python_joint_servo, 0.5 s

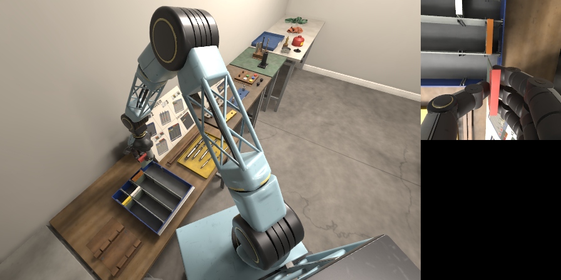R joints -10 42 20 108 -14 29 2, 630 313 148, 0 13 -99, 81 58 8, 0, tips 0 -11 175, 30 7 177, 0 8 177, -30 8 177. Torso joints 596. Camera 12 176 942, 59 -23 -78, -36 -93 0
arm.servo_j([-0.179, 0.728, 0.356, 1.890, -0.250, 0.509, 0.030])
arm.gripper.move(0.000)
arm.move_thumb(0.000, -0.011, 0.175)
arm.move_index(0.030, 0.007, 0.177)
arm.move_middle(0.000, 0.008, 0.177)
arm.move_ring(-0.030, 0.008, 0.177)
torso.move(0.596)

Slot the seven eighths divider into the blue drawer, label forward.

arm.servo_j([-0.186, 0.747, 0.340, 1.922, -0.253, 0.430, 0.046])
arm.move_thumb(0.000, 0.013, 0.162)
arm.move_index(0.030, -0.006, 0.172)
arm.move_middle(0.000, -0.004, 0.172)
arm.move_ring(-0.030, -0.004, 0.172)
